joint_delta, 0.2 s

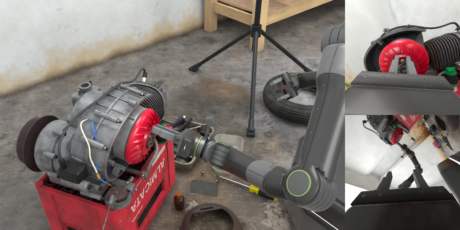R joints 26 3 37 102 -105 -165, 456 -36 315, -21 95 23, -67 3 -74, 58. L joints -25 43 102 -87 -42 104, 415 575 444, 85 49 20, 52 -74 -43, 19. Torso joints 229. Camera -332 1044 1117, 67 -47 -58, -60 -80 -4

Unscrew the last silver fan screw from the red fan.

L503493497493504290489
